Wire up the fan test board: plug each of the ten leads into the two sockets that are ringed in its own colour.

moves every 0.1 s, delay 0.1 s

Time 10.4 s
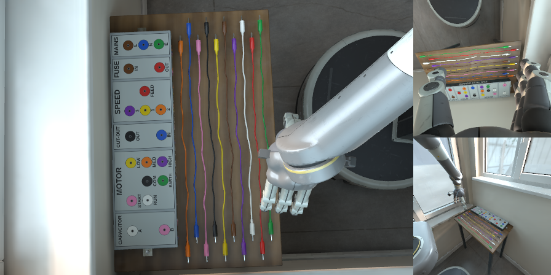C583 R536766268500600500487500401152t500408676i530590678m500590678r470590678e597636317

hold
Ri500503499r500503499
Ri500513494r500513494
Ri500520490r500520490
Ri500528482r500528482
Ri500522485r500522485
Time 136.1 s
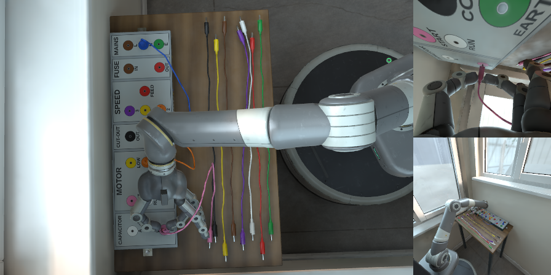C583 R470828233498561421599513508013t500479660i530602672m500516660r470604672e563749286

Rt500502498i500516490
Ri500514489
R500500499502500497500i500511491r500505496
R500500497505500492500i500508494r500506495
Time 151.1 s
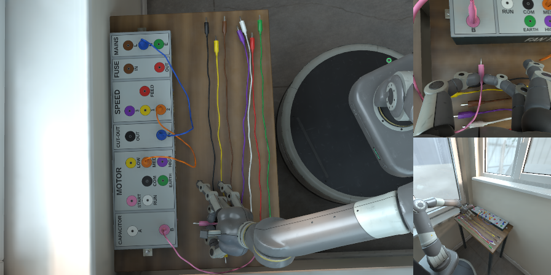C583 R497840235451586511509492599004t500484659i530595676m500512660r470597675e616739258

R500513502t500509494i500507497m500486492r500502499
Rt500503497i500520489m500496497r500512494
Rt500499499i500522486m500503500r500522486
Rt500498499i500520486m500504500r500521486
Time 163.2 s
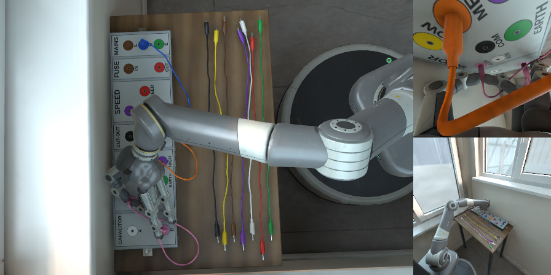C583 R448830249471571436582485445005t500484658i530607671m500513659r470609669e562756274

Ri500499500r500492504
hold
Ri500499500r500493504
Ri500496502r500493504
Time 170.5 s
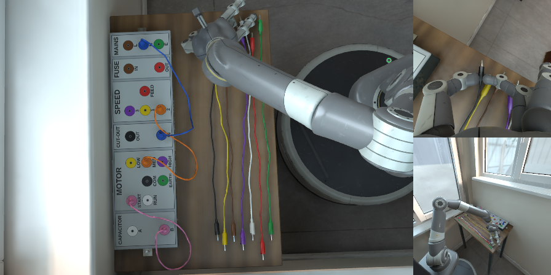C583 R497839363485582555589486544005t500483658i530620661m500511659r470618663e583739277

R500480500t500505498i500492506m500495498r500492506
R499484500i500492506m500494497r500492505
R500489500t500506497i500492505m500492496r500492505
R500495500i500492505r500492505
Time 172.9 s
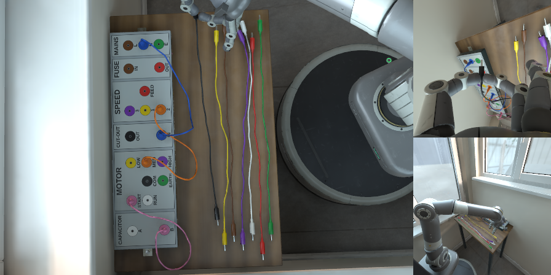C583 R491804359447584486580543458004t500484658i530601673m500512661r470601673e605725309

R490491494472510502500i500499500m500475483r500499500
R486498491472509501500
R484505489472509500500t500517489i500498501m500474482r500498501
R485507485472508499500
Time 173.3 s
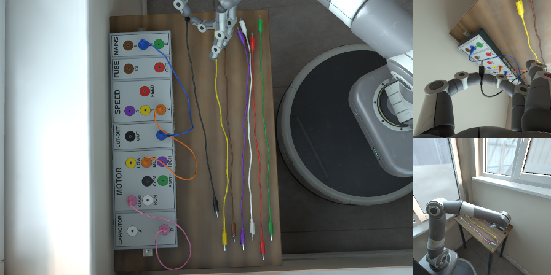C583 R485801354441570459569517429004t500485658i530600674m500512661r470600674e589729310

R487508479474507498500t500517488i500498501m500473481r500498501
R492506466481504498500t500518488i500498501m500472480r500498501
R497503453489502499500
R501501444t500519487i500497501m500471479r500498501
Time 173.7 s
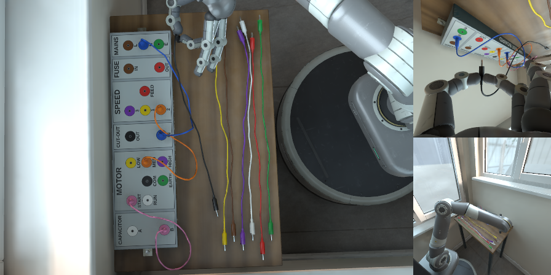C583 R481803340439557445563494423003t500485658i530598675m500512661r470598675e586731309

R502501442t500517487i500497502m500473480r500497502
R502500443t500514490i500496502m500477484r500496502
R501500444t500516489i500498501m500474482
R494500446t500518488m500472480r500499500
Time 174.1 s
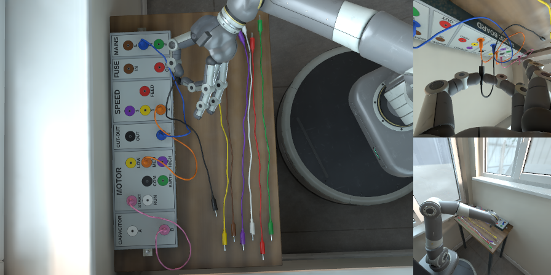C583 R482803317439557445563493423003t500485658i530595676m500512661r470595676e599726306

R484500448t500518486m500471478
R469502460
R457503472t500518487
R449504483
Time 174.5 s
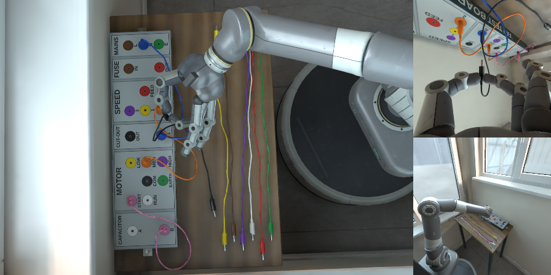C583 R469804296439557445563493423003t500485658i530594676m500512661r470594676e596728298

R448504489
R456510493
R466518495
R481523498
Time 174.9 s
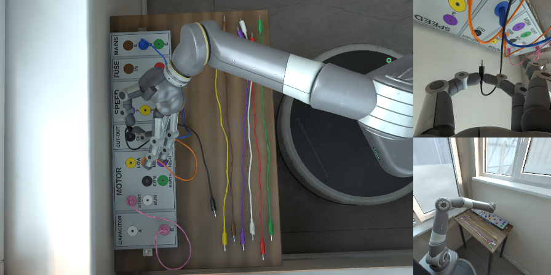C583 R450809291440558445564493423003t500485658i530594676m500512661r470594676e577738289

R494526501
R500527502m500472480
R500528502t500515490i500497501m500475483r500497501
R500525501t500512493i500494502m500480488r500494503
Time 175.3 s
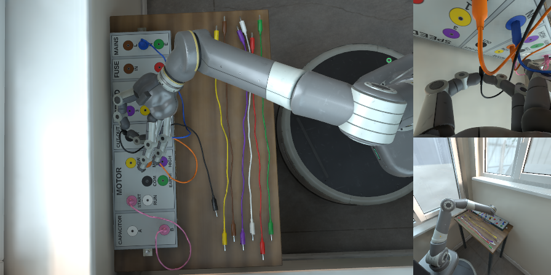C583 R448819291439557445563493423003t500485658i530594676m500512661r470594676e572741289

R501518501500500500500i500497502r500497502
R500510501t500513492i500500501m500478486r500500501
Rt500516490i500502500m500475483r500503499
R500501501t500517489m500473481
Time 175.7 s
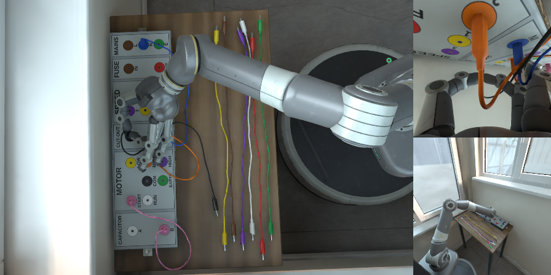C583 R448825292439557445563493423003t500484659i530594677m500511661r470592678e569744288

Rt500519487m500471479r500502499
Rt500520486m500470477
Rt500521486r500501499
hold
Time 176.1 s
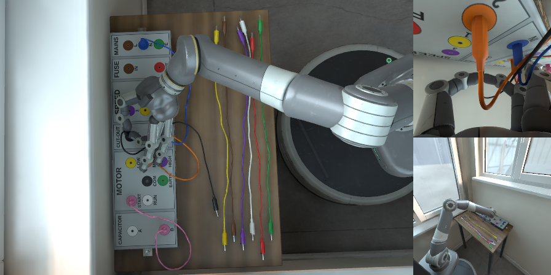C583 R448826292439557445563493423003t500484660i530595677m500511661r470594677e569744288

R499500501500500501500
R498501501e498503497
R499502501500500502500
R500503500
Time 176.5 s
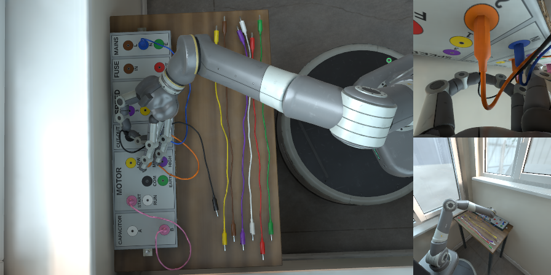C583 R448826292438556445563493422003t500484661i530595677m500510660r470594676e569744287

R500503500500499501500
R499504500
R499505500
hold
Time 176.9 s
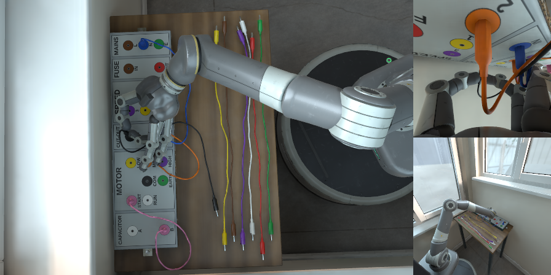C583 R448826292438556445563494423003t500484661i530595676m500510660r470594676e569744287

R500505499
hold
hold
R500501499
R500498500
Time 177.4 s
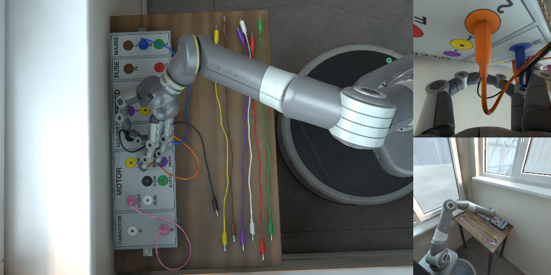C583 R448826292438556445563494422003t500484661i530595676m500510660r470594676e569744287

R500497500
R500498500
hold
hold
R500499499498509500500
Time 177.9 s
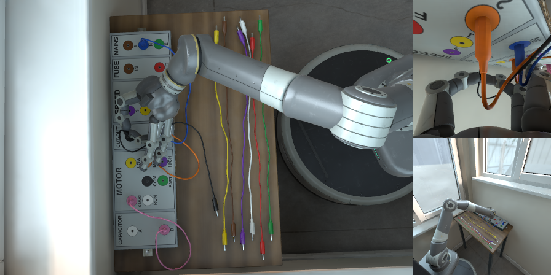C583 R448826292438556445563494423002t500484661i530595677m500510660r470594676e569744287

R501498499496518500500
R502498498497513500500
hold
Rt500521485m500472481
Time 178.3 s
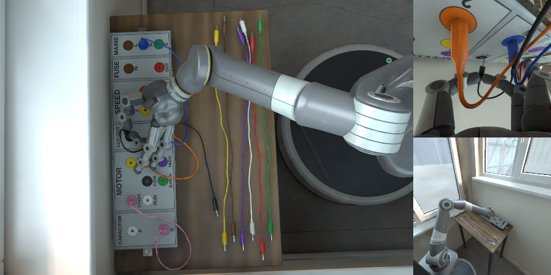C583 R448825292430554454550490414002t500484661i530594677m500510660r470594676e574741284

R500499500t500518488i500497501m500477486r500497501
Rt500514490i500496502m500482489r500494502
Rt500512492i500497501m500484492r500497502
Rm500484491r500501500
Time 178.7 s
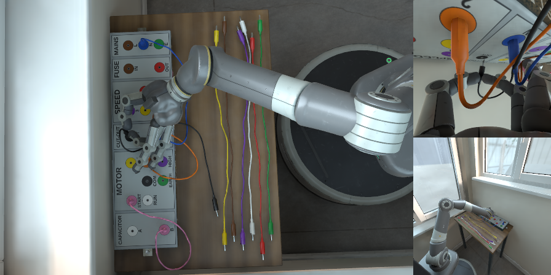C583 R448825292430554454549490414003t500484661i530594677m500510660r470592677e575741284

Ri500499500
R499501503500500501500m500485491r500502499
R498501505500498502500t500511493i500500499m500486492r500502499
R498503504500497502500i500499500
